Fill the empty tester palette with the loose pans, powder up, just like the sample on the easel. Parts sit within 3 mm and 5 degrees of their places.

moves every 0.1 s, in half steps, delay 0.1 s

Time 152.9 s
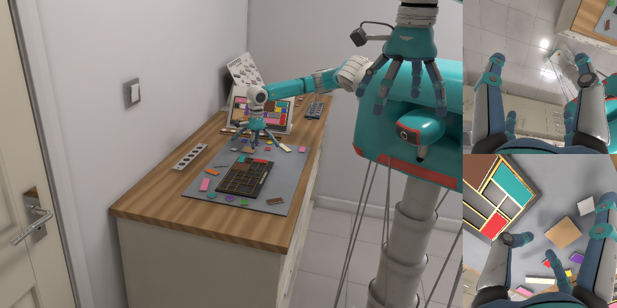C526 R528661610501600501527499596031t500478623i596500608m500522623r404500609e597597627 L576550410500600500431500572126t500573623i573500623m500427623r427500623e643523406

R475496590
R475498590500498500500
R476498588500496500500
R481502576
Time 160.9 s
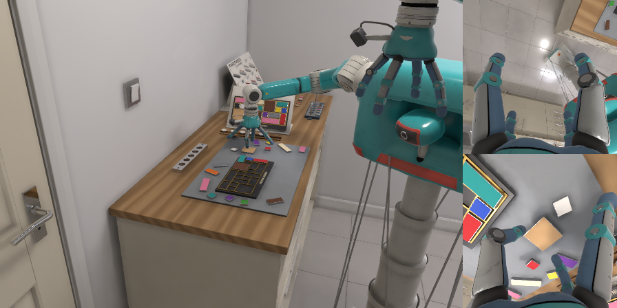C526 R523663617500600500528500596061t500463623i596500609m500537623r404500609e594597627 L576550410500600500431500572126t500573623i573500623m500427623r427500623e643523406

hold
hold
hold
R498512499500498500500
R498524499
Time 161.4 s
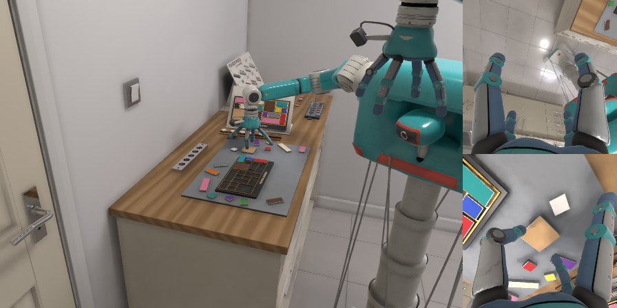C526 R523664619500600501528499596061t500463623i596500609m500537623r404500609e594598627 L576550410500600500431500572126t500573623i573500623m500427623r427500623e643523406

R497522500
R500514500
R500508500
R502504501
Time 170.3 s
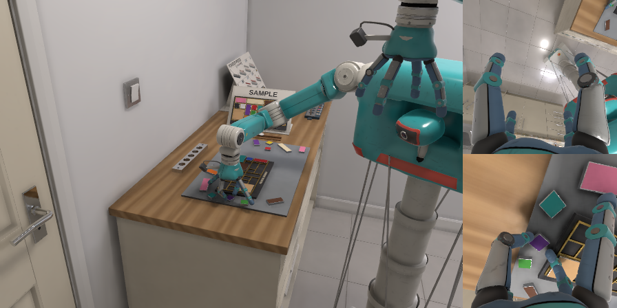C526 R503669522500600501566499575030t500478623i595500609m500522623r405500610e543618581 L576550410500600500431500572126t500573623i573500623m500427623r427500623e643523406

hold
R502498501t500504500m500495500
Rt500505500
Rt500505500m500494500
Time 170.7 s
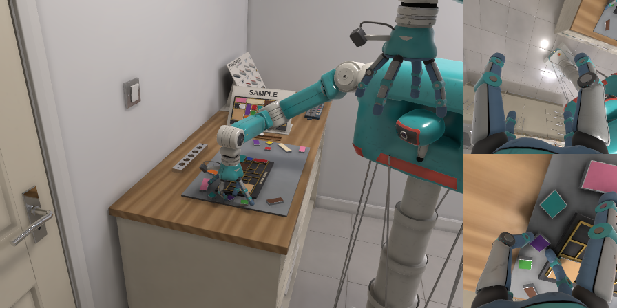C526 R503669521500600501566499575026t500480623i596500608m500520624r405500610e543618581 L576550410500600500431500572126t500573623i573500623m500427623r427500623e643523406

Rt500505500m500494500
Rt500502500m500498499
Rt500503498i499500501m500494497r499500499
Rt500506497i495500504m500491495r502500501
Rr503500503
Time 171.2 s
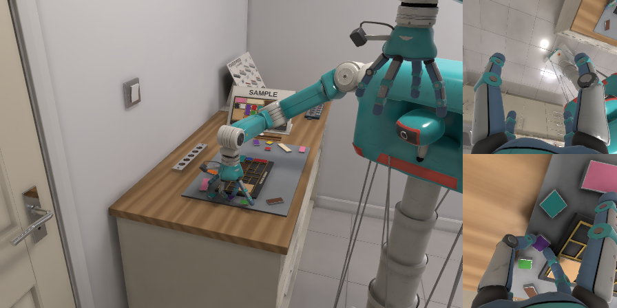C526 R503669521500600501566499575018t500484623i596500609m500516623r405500610e543618581 L576550410500600500431500572126t500573623i573500623m500427623r427500623e643523406

Rt500505498i495500504m500492497r503500503
R500492500t500504498i495500504m500492496r503500502
R502484501t500505498i495500504m500490496r504500503
R500470500i494500504r504500502
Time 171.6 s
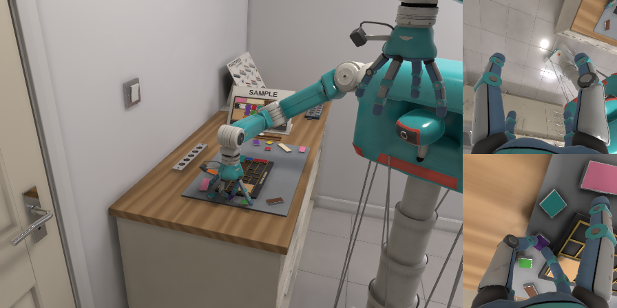C526 R503669521500600501566499575013t500486622i591500613m500513622r410500614e543618581 L576550410500600500431500572126t500573623i573500623m500427623r427500623e643523406

R502462504i494500504r502500501
R504460514500496500500t500506497i494500504m500491495
R510466526500494500500i494500503r499500499
R518480545500488500500
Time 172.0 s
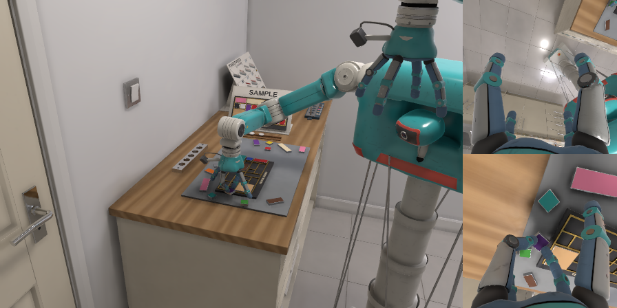C526 R504661523500600501564499576013t500486622i583500618m500512622r418500619e542615583 L576550410500600500431500572126t500573623i573500623m500427623r427500623e643523406

R524490563500484500500i496500502e527484559
R532496579500480500500i495500502e540480572
R535498588500478500500e546470580
R535498591500476500500e551462581
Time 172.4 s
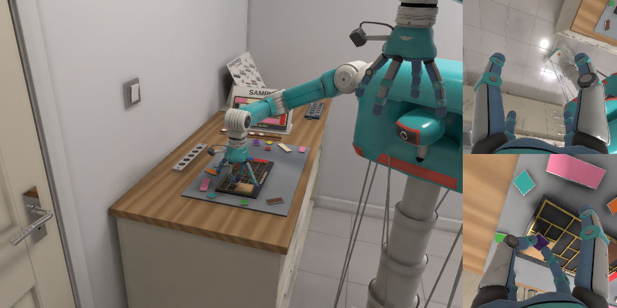C526 R510660537500600501554499584013t500486622i577500621m500512622r419500620e547611595 L576550410500600500431500572126t500573623i573500623m500427623r427500623e643523406

R536498590500476500500e555460576
R538498591500476500500e561458571
R536498590500476500500e564460564
R531502578500480500500e558472549
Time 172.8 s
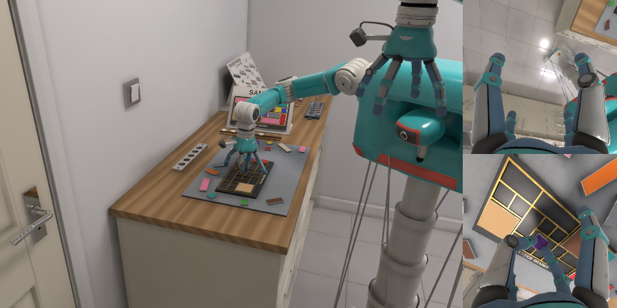C526 R517660556500600501538499592013t500486622i575500622m500512622r419500620e559602612 L576550410500600500431500572126t500573623i573500623m500427623r427500623e643523406

R524506563501484498500
R516512541501490498500
R510514523502494501500
R504508511502498501500
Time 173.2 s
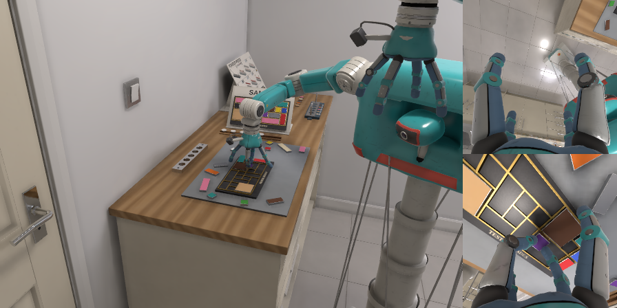C526 R522662567500600501528499596013t500486622i575500622m500512622r419500620e570598620 L576550410500600500431500572126t500573623i573500623m500427623r427500623e643523406

hold
hold
hold
R506506499
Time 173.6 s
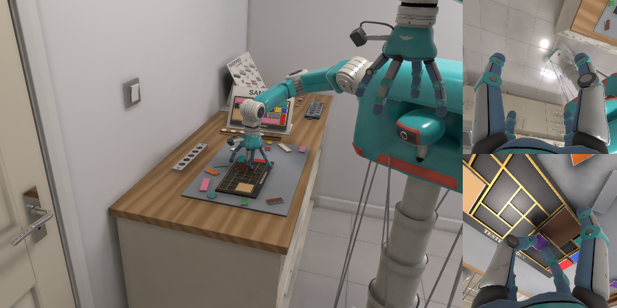C526 R522663568500600501528499596013t500486622i575500622m500512622r419500620e571598620 L576550410500600500431500572126t500573623i573500623m500427623r427500623e643523406

R510512497
R508510496
R503506500
R502506501
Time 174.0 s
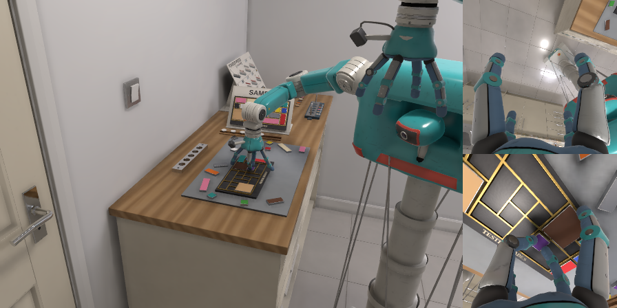C526 R523665568500600501528499596013t500486622i575500622m500512622r419500620e571599620 L576550410500600500431500572126t500573623i573500623m500427623r427500623e643523406

R502504501
hold
R500500500
hold
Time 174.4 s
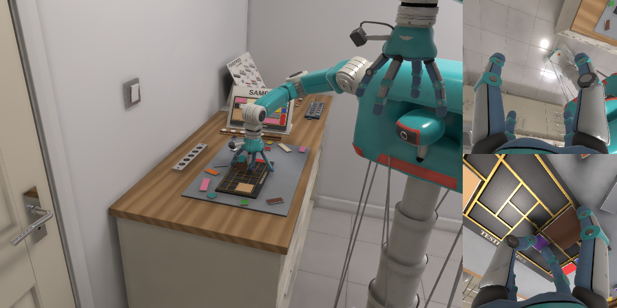C526 R524666568500600501528499596013t500486622i575500622m500512622r419500620e571599620 L576550410500600500431500572126t500573623i573500623m500427623r427500623e643523406

R502498501
hold
Rt500504498i506500498m500495497
Rt500499500i511500494m500501500r492500494
Rt500496500i515500491m500506501r487500491
